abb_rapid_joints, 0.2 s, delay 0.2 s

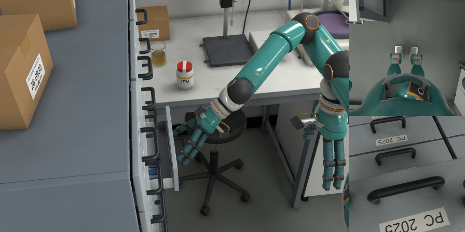R joints -23 140 44 109 -100 32 165, 598 -233 1107, 76 16 -63, -4 98 20, 126, tips 0 -75 145, 12 74 147, -12 75 146. L joints 156 49 -80 93 -39 101 -6, 304 8 1264, 0 0 -100, 0 -100 0, 126, tips 0 75 145, 12 -74 147, -12 -74 147. Torso joints 443. Camera 653 580 1916, -4 -76 -65, -99 9 -5
T_ROB_R: MoveAbsJ [-23.1,139.6,44.5,108.7,-100.0,32.3,165.0], vmax, fine, tool0;
T_ROB_R: g_MoveTo 126.1;
T_ROB_R: Set_thumb [0.0,-75.3,145.4];
T_ROB_R: Set_index [11.5,73.6,146.7];
T_ROB_R: Set_middle [-11.5,74.6,146.5];
T_ROB_L: MoveAbsJ [155.7,49.0,-80.3,93.2,-39.4,101.3,-6.2], vmax, fine, tool0;
T_ROB_L: g_MoveTo 126.1;
T_ROB_L: Set_thumb [0.0,75.1,145.4];
T_ROB_L: Set_index [11.5,-74.1,146.5];
T_ROB_L: Set_middle [-11.5,-74.1,146.5];
Set_torso [442.6];

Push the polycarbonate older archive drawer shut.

T_ROB_R: MoveAbsJ [-37.5,143.3,56.9,95.1,-98.6,31.8,157.5], vmax, fine, tool0;
T_ROB_R: Set_thumb [0.0,-74.9,145.6];
T_ROB_R: Set_middle [-11.5,73.6,146.8];
T_ROB_L: MoveAbsJ [156.0,49.1,-80.2,93.0,-39.3,101.6,-6.1], vmax, fine, tool0;
Set_torso [441.3];
